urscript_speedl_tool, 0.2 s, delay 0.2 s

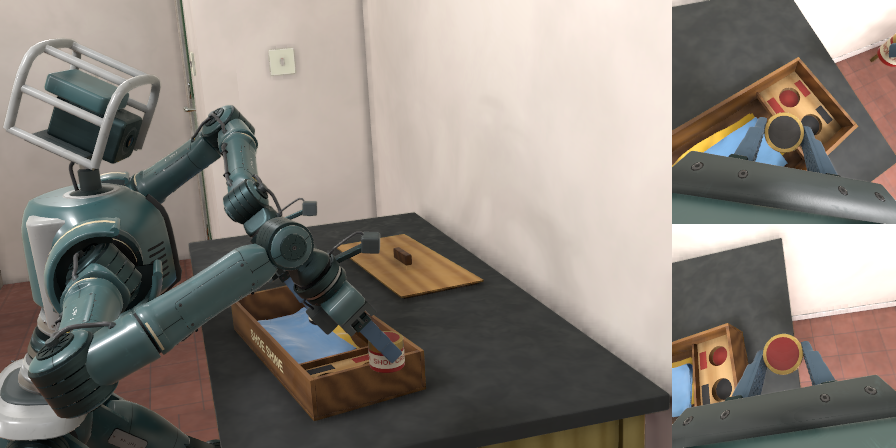R 30 449 1014, 57 80 19, 30 0 -95, 48. L -63 467 1252, 55 80 -24, -41 1 -91, 48. Base. Camera 605, -2 26 97, 100 8 0

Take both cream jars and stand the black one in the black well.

speedl(in_tool([0.000, 0.000, 0.000, 0.00, 0.00, 0.00]), a=5) # right
rq_move(167) # right
speedl(in_tool([0.000, 0.000, 0.000, 0.00, 0.00, 0.00]), a=5) # left
rq_move(165) # left
set_base([-0.014, -0.099, 0.00])
